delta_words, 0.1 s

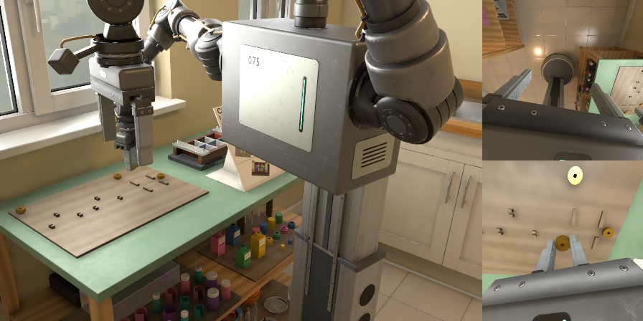R -342 596 1376, 0 100 1, 37 0 93, 27. L -164 241 633, 0 100 0, -62 0 79, 110. Base. Camera 693, 1 38 92, 100 -2 0

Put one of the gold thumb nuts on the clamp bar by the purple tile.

R right 45 up 8 away 44 ccw 13 close 26 L near 1 B500500500
